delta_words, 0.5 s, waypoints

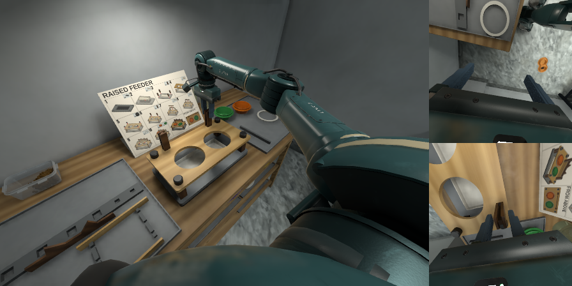R -29 362 599, 1 100 0, -69 1 72, 33. L -462 256 -137, 0 100 1, 69 1 -72, 110. Base. Head -34 42. Camera 534, 0 67 74, 100 0 0

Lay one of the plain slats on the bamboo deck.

R left 29 up 56 near 39 tipaway 0 close 11 B500500500
